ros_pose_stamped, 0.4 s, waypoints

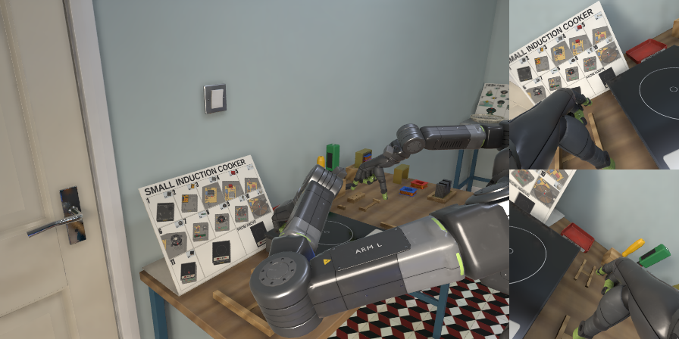R 535 -240 153, 2 5 -100, 100 9 2, 71, tips 15 -12 123, 15 104 124, 6 44 74, -10 40 66, -21 39 60. L 497 149 149, 5 -21 -98, -99 -10 -3, 71, tips 15 12 123, 15 -103 124, 6 -43 75, -10 -40 66, -21 -39 60. Base. Camera -101 795 627, 72 -62 -32, -65 -76 -2
right_pose: {position: {x: 0.5354, y: -0.2403, z: 0.1531}, orientation: {x: -0.675, y: -0.737, z: -0.026, w: 0.010}}
right_gripper: {position: 0.0711}
right_thumb: {thumb_x: 0.0150, thumb_y: -0.0124, thumb_z: 0.1229}
right_index: {index_x: 0.0153, index_y: 0.1037, index_z: 0.1244}
right_middle: {middle_x: 0.0061, middle_y: 0.0438, middle_z: 0.0740}
right_ring: {ring_x: -0.0098, ring_y: 0.0402, ring_z: 0.0661}
right_little: {little_x: -0.0208, little_y: 0.0390, little_z: 0.0595}
left_pose: {position: {x: 0.4972, y: 0.1494, z: 0.1488}, orientation: {x: 0.735, y: -0.669, z: 0.088, w: 0.060}}
left_gripper: {position: 0.0708}
left_thumb: {thumb_x: 0.0152, thumb_y: 0.0124, thumb_z: 0.1229}
left_index: {index_x: 0.0152, index_y: -0.1034, index_z: 0.1245}
left_middle: {middle_x: 0.0063, middle_y: -0.0434, middle_z: 0.0748}
left_ring: {ring_x: -0.0100, ring_y: -0.0397, ring_z: 0.0661}
left_little: {little_x: -0.0210, little_y: -0.0390, little_z: 0.0597}
base: {forward: 0.0000, left: 0.0000, turn_left: 0.000}

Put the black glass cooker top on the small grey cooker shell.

right_pose: {position: {x: 0.4789, y: -0.2945, z: 0.1584}, orientation: {x: -0.675, y: -0.737, z: -0.025, w: 0.011}}
right_thumb: {thumb_x: 0.0153, thumb_y: -0.0123, thumb_z: 0.1225}
right_index: {index_x: 0.0158, index_y: 0.1050, index_z: 0.1242}
right_middle: {middle_x: 0.0060, middle_y: 0.0435, middle_z: 0.0740}
right_ring: {ring_x: -0.0099, ring_y: 0.0402, ring_z: 0.0663}
right_little: {little_x: -0.0206, little_y: 0.0390, little_z: 0.0595}
left_pose: {position: {x: 0.4389, y: 0.1846, z: 0.1534}, orientation: {x: 0.735, y: -0.669, z: 0.088, w: 0.061}}
left_gripper: {position: 0.0707}
left_thumb: {thumb_x: 0.0153, thumb_y: 0.0125, thumb_z: 0.1231}
left_index: {index_x: 0.0155, index_y: -0.1046, index_z: 0.1240}
left_middle: {middle_x: 0.0063, middle_y: -0.0434, middle_z: 0.0747}
left_ring: {ring_x: -0.0102, ring_y: -0.0398, ring_z: 0.0659}
left_little: {little_x: -0.0210, little_y: -0.0390, little_z: 0.0600}
base: {forward: -0.0002, left: 0.0000, turn_left: 0.000}
